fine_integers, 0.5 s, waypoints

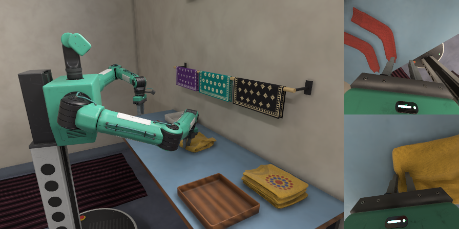R 625 33 21, -8 20 -98, 92 40 1, 22. L 379 275 179, -2 -1 -100, -51 -86 2, 41. Base. Camera 278 -1190 637, 20 93 -31, 98 -22 -3
62488,3303,2124,-16238,-24713,-1867,2166,37938,27462,17860,30181,-8228,-191,4092,0,0,0

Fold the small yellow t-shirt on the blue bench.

62984,3508,2098,-16203,-24665,-1935,652,37955,27464,17858,30180,-8230,-184,4092,0,-1,1
